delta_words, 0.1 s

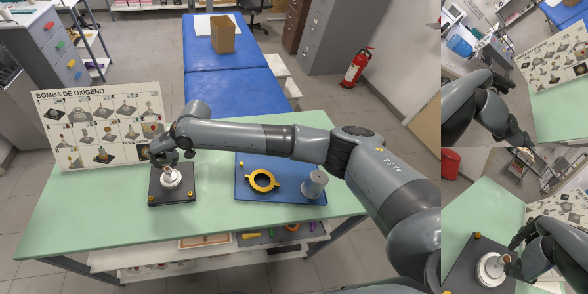R -175 552 387, -3 100 -1, -100 -3 7, 10, tips 17 28 123, 25 65 125, 6 44 75, -13 40 67. L -460 223 171, 0 100 -1, 43 -1 -90, 96, tips 17 13 122, 29 -106 123, 6 -107 125, -18 -107 121. Base. Head -8 50. Camera 678, 0 77 64, 100 0 0

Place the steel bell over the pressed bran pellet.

R up 6 open 1t500500500i500500500m500500500r500500499 L right 0 B500500500 E500500
